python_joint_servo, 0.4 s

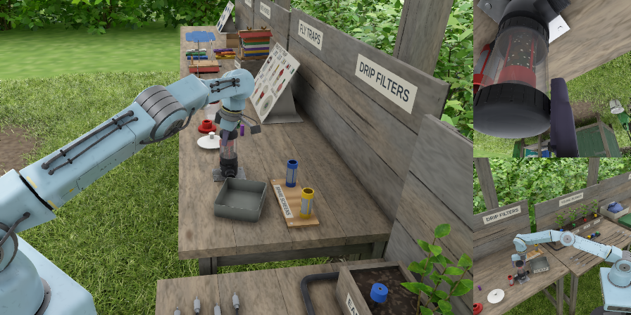R joints 12 68 34 37 -51 99 -133, 758 -2 144, -6 19 -98, -95 -32 0, 69. Torso joints 576. Camera -60 -641 669, 71 51 -49, 59 -81 1
arm.servo_j([0.216, 1.195, 0.594, 0.650, -0.887, 1.725, -2.316])
arm.gripper.move(0.069)
torso.move(0.576)

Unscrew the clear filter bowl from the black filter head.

arm.servo_j([0.124, 1.036, 0.249, 0.925, -0.399, 1.324, -1.605])
